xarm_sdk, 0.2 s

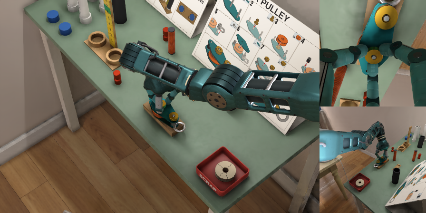R 601 72 63, 0 0 -100, 39 92 0, 21, tips 0 -17 151, 17 10 151, -17 10 152. Base. Camera -105 724 1316, 45 -41 -80, -70 -71 -3
arm.set_servo_cartesian([601.3, 72.0, 63.4, -179.8, 0.1, 157.3])
arm.set_gripper_position(123)
arm.move_thumb(0.0, -17.4, 151.0)
arm.move_index(17.4, 10.1, 151.3)
arm.move_middle(-16.9, 9.7, 151.8)
base.move(0.0, 0.0, 0.0)

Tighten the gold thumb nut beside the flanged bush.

arm.set_servo_cartesian([602.4, 72.5, 63.5, -179.9, 0.1, 157.7])
arm.set_gripper_position(39)
arm.move_thumb(0.0, -13.5, 149.6)
arm.move_index(11.4, 6.6, 148.8)
arm.move_middle(-10.8, 6.2, 149.3)
